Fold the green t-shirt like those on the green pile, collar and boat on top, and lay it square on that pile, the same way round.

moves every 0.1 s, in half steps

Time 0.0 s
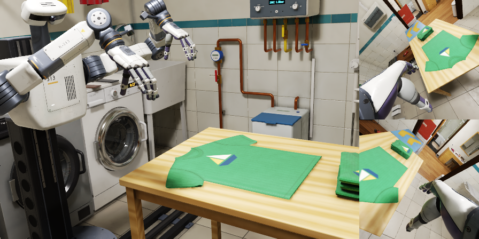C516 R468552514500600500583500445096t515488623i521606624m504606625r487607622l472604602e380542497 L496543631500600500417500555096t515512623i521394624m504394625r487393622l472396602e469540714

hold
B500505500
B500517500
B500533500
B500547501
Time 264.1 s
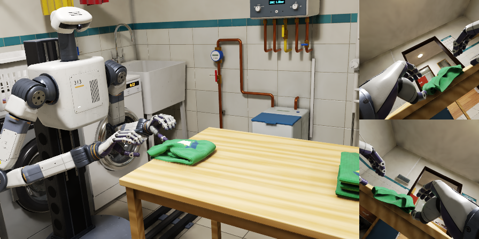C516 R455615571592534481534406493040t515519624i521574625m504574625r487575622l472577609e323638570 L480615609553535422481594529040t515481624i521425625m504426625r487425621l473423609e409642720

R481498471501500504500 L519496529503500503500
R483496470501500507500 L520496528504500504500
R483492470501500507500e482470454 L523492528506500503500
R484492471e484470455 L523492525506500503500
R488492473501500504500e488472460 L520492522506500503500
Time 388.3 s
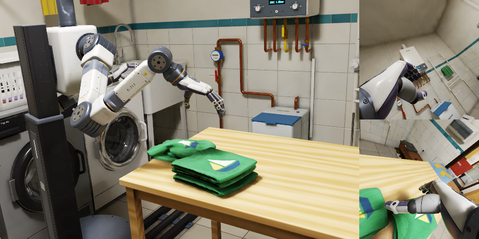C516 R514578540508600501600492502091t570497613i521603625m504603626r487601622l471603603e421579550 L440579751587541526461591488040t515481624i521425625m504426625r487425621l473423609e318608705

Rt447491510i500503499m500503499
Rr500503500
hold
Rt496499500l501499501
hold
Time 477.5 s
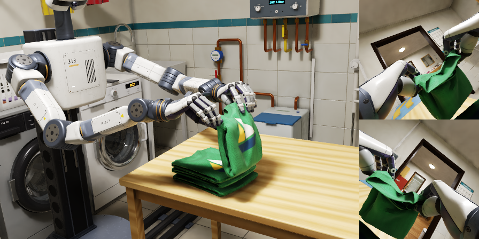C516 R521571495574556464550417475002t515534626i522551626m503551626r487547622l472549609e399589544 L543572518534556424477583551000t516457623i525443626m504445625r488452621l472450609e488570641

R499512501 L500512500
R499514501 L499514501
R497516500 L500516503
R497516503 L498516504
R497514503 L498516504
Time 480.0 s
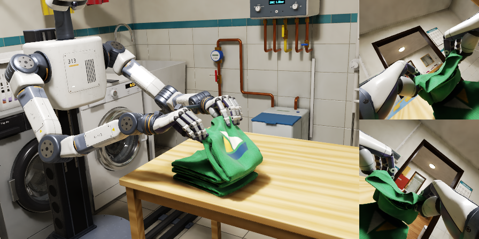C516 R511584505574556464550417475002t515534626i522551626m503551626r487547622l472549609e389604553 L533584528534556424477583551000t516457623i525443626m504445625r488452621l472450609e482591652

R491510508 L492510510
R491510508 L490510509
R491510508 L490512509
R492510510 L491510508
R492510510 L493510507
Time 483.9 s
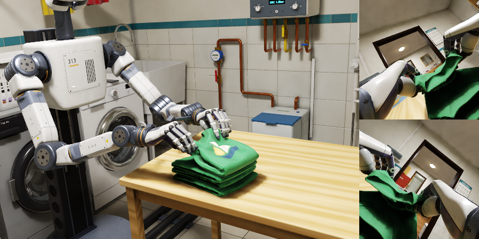C516 R503596513574556464550417475002t515534626i522551626m503551626r487547622l472549609e381614561 L525596536534556424477583551000t516457623i525443626m504445625r488452621l472450609e475603661

R494510505 L496510504
R496510504 L494510505
R497510506 L496512504
R497512506 L496510504
R496512504 L496510504
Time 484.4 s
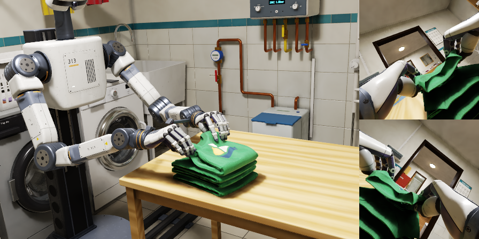C516 R502599514574556464550417475002t515534626i522551626m503551626r487547622l472549609e380615563 L524599537534556424477583551000t516457623i525443626m504445625r488452621l472450609e473605662

R496512504 L496510504
R496510504 L496512504
R497510506 L496512504
R497510506 L497512506
R498512504 L497510506
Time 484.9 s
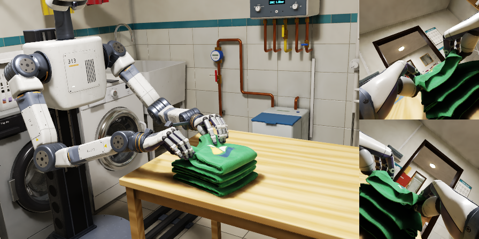C516 R501601515574556464550417475002t515534625i522552626m503551626r487547622l472549609e379616565 L523602539534556424477583551000t516457623i525443626m504445625r488452621l472450609e472606663

R497510503 L497508503
R497510503 L497508503
L499506501
R499506501 L499506501
hold
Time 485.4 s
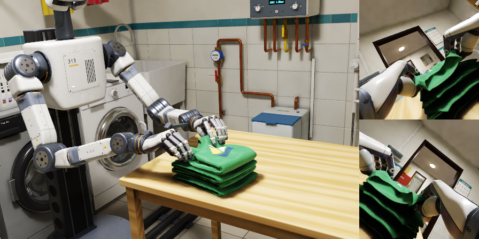C516 R501603516575556464550417475002t515535625i522552626m503551626r487547622l472549609e378617566 L523603539534556424478583551000t516457623i525443626m504445625r488452621l472450609e471607663

hold
hold
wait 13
Ri498507501m502507500r501507500l499506500
Rl496512503
Ri498507501m502508500r501510502l496513503
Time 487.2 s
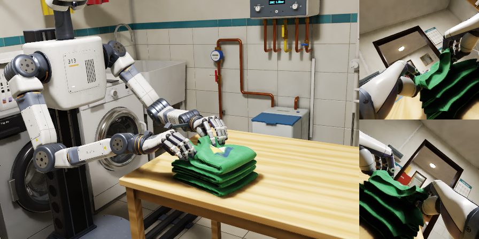C516 R501603516574556464550417475001t517550621i521569629m504564628r488553622l469558611e378617566 L523603539534556424477583551000t516457623i525443626m504445625r488452621l472450609e471607663

Ri499507500m501509500r501513503l497513502
Ri499507500m500509500r501513503l498514501
Ri500507499m500510500r500512502l499514500
Ri500507499m500510500r500512501l500514499
Ri500508498m500510499r499511500l501514497
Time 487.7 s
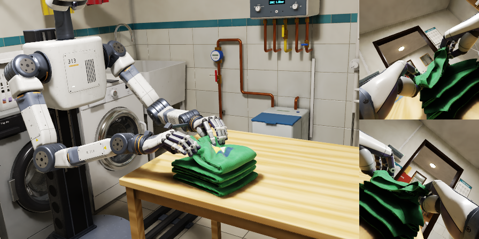C516 R501603516574556464550417475003t518568611i521589628m504582628r489573625l467580612e378617566 L523603539534556424477583551000t516457623i525443626m504445625r488452621l472450609e471607663

Ri500510498m500511499r500511500l502514496
Ri500509498m500511499r499511499l504510497
R500500500499500499500i500505499m500511498r500512499l505509497
Rm500509498r499511498l503509497
Rr499511498l500509496
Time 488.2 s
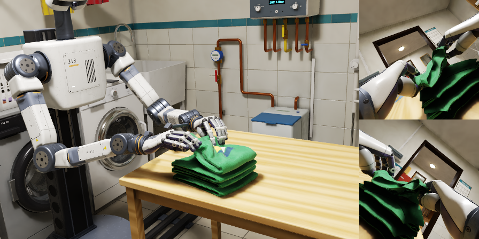C516 R501603516575555463550417476011t521574607i521601625m504598626r488591624l473595607e378617566 L523603539534556424477583551000t516457623i525443626m504445625r488452621l472450609e471607663

Rr499511498
Li495516493m501504498r500496500l500497500
Li498493500m501493499r501493500l500494500
Li498492500m501493499r501493500l497487503
Li497485502m501489502r501487504l498487502
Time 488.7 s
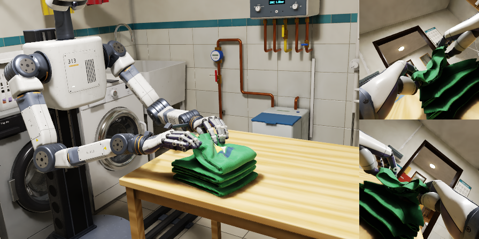C516 R501603516575555463550417476011t521574607i521601625m504600625r487600622l472600605e378617566 L523604539534556424477583551000t517442617i523429628m504432626r489445622l471440611e471607663

Li497484501m500488502r501486504l499486501
Li498485499m500488501r500487503l500486500
Li499490499m500489500r500489501l501486499
Li500489498m500489499r499489500l502486498
Li500490498m500489499r499489500l502486497
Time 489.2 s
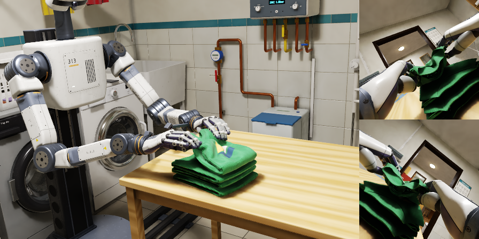C516 R501603516575555463550417476011t521574606i521601625m504600625r487600622l472600605e378617566 L523603539534556424477583551004t519428607i521405627m504413627r489424625l472417610e471607663

Lm500489499r499489499l502487497
Lm500489498r500489499l501490497
Lr500489498l500492497
Lr500489498l499493497
Lr499489498
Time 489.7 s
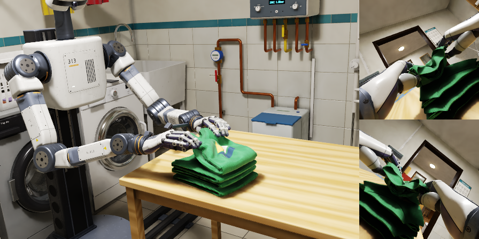C516 R501603516575555463550417476011t521574606i521601625m504600625r487600622l472600605e378617566 L523603539534556424477583551011t520427606i521400626m504401625r488406623l472401605e471607663

Lm500499500r499492498
hold
hold
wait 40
Rt504491505
Rt504490506
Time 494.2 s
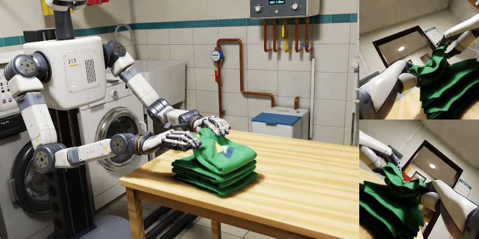C516 R501603516575555463550417476013t521572608i521601625m504600625r487600622l472600605e378617566 L523603539534556424477583551012t520427606i521400626m504400625r487400622l472400605e471607663

Rt503486509
Rt503486508
Rt502487507
Rt502488505
Rt501486505
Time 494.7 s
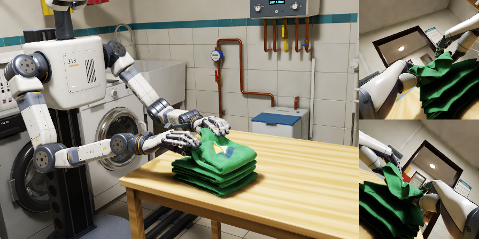C516 R501603516575555463550417476033t526551620i521600625m504600625r487600622l472600605e378617566 L523603539534556424477583551012t520427606i521400626m504400625r487400622l472400605e471607663

Rt500488504
Rt496492503
Rt489497501
Rt489499501
hold
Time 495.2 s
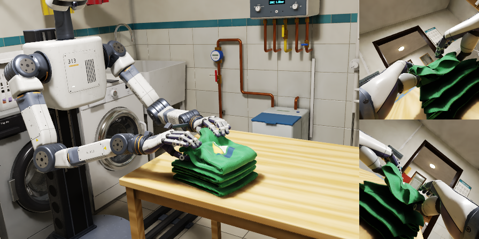C516 R501603516575555463550417476045t517540624i521600625m504600625r487600622l472600605e378617566 L523603539534556424477583551012t520427606i521400626m504400625r487400622l472400605e471607663

hold
hold
hold
Lt503509506
Lt503511507
Lt502513509
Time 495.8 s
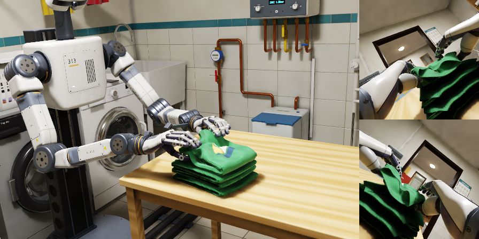C516 R501603516575555463550417476045t515540625i521600625m504600625r487600622l472600605e378617566 L523603539534556424477583551020t522435612i521400626m504400625r487400622l472400605e471607663

Lt502513508
Lt502513507
Lt502512505
Lt501513505
Lt500511504
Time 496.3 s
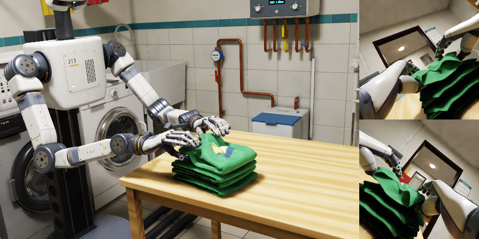C516 R501603516575555463550417476045t515540625i521600625m504600625r487600622l472600605e378617566 L523603539534556424477583551037t525453621i521400626m504400625r487400622l472400605e471607663

Lt496508503
Lt490504501
hold
hold
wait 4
R499500501 L499500501
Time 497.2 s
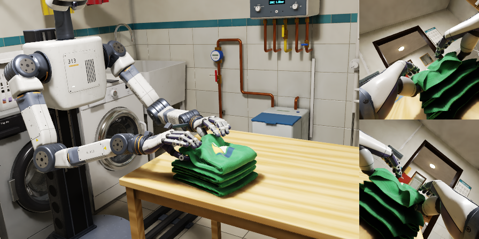C516 R501603516575555463550417476045t515540625i521600625m504600625r487600622l472600605e378617566 L523603539534556424477583551045t515460624i521400626m504400625r487400622l472400605e471607663

R496500501 L497500506
R491500502 L497500508
R491500502 L497500508
R490500504 L498500510
R489500502 L498500510
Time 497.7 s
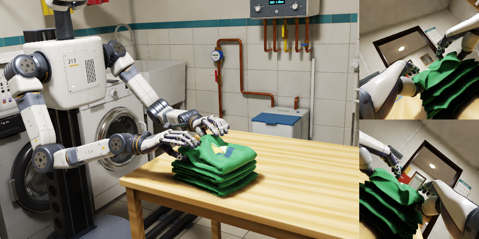C516 R499603516575555463550417476045t515540625i521600625m504600625r487600622l472600605e376618567 L522603541534556424477583551045t515460624i521400626m504400625r487400622l472400605e471608665

R489500502 L499500511
R490500501 L499500511
R490500501 L502500511
R489500499 L501500510
R489500499 L501500510
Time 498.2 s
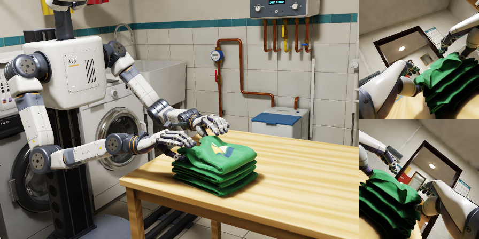C516 R496603517575555463550417476045t515540625i521600625m504600625r487600622l472600605e373618567 L522603544534556424477583551045t515460624i521400626m504400625r487400622l472400605e471609668

R489500499 L501500510
R490500498 L504500510
R490500498 L504500510
R490500498 L504500510
R489500497 L504500510
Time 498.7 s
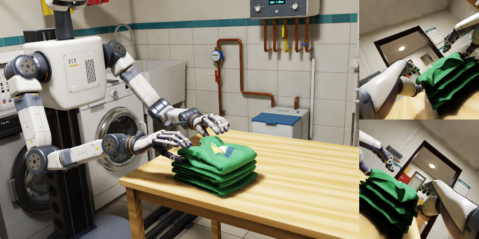C516 R494603516575555463550417476045t515540625i521600625m504600625r487600622l472600605e371619566 L523603546534556424477583551045t515460624i521400626m504400625r487400622l472400605e472609670

R489500497 L504500510
R489500497 L504500510
R490500495 L504500510
R490500495 L504502510
R490500495 L504502510
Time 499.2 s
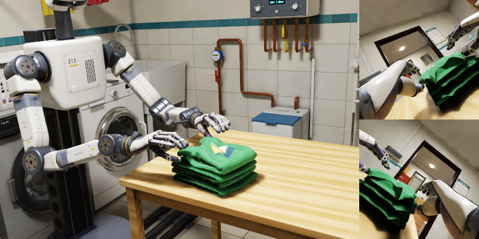C516 R491603515575555463550417476045t515540625i521600625m504600625r487600622l472600605e368619565 L524603549534556424477583551045t515460624i521400626m504400625r487400622l472400605e473609673

R490500495 L504500510
R492500494 L504498510
R492500494 L505500509
R492500494 L505500509
R492500494 L505500509
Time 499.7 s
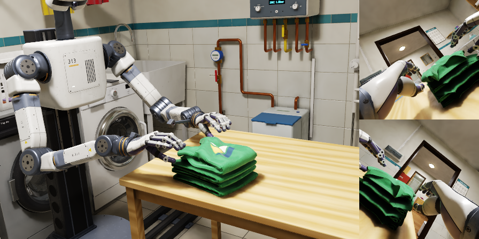C516 R489603514575555463550417476045t515540625i521600625m504600625r487600622l472600605e366619564 L525604551534556424477583551045t515460624i521400626m504400625r487400622l472400605e474608675

R493500495 L504500507
R494500497
L503500503
R499500499
hold
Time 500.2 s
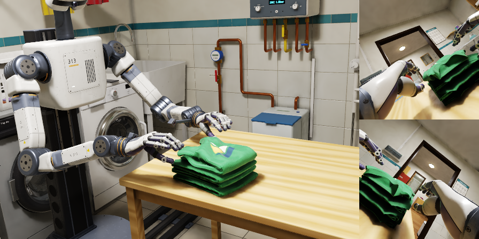C516 R488603513575555463550417476045t515540625i521600625m504600625r487600622l472600605e365619563 L526603552534556424477583551045t515460624i521400626m504400625r487400622l472400605e474608677

hold
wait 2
R497494497503498503500 L500494503503500500500
R495486494503498506500 L501484507506502503500
R493472490504496510500 L504472513510502505500
R492466488506494513500 L506464516513504505500
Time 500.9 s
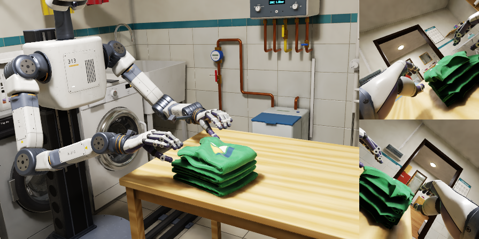C516 R487601512573559465553419475045t515540625i521600625m504600625r487600622l472600605e364617558 L526601554532559426477581554045t515460624i521400626m504400625r487400622l472400605e477606678

R489456483508492517500 L508456520517504506500
R488454481508490520500 L508450520521506508500
R490452480509488522500 L506450516522506509500
R491458481507486523500 L509456513522506509500
R494462481506484524500 L509464510522508509500
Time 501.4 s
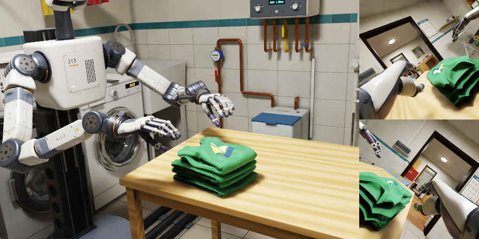C516 R484590508564573476568431476045t515540624i521600625m504600625r487600622l472600605e360602537 L527590558525573436474569568045t515460624i521400626m504400625r487400622l472400605e490592683

R497466481505484523500e496416428 L510464508522508507500
R500466479505484523500e504418439 L510466505522508507500
R502468479505482523500 L508466503522508507500
R505470479505482523500 L511468503522508507500
R508472479505482523500 L511472503522508507500
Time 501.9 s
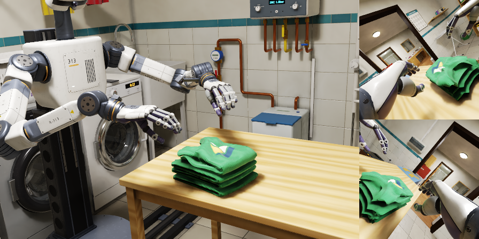C516 R483583504551585487584447484045t515540624i521600625m504600625r487600622l472600605e362583523 L530582560516585450476553582045t515460624i521400626m504400625r487400622l472400605e499576682

R511474479505484523500 L511474501522508507500
R514476479505484523500 L510476499522508507500
R516480480505482523500 L510480496521508505500
R518480478503482521500 L512484495521506505500
R518488484503486519500 L510490493518506505500
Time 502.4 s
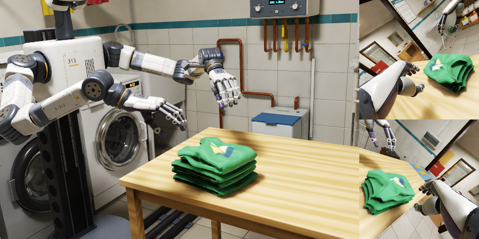C516 R486577499534594497594465497045t515540624i521600625m504600625r487600622l472600605e374570520 L532577561509594466479535591045t515460624i521400626m504400625r487400622l472400605e502565674

R515492487504488516500 L509492495515504505500
R510496491502492511500 L506496495511504503500
R507496493501494507500 L506496497507502502500
hold
hold
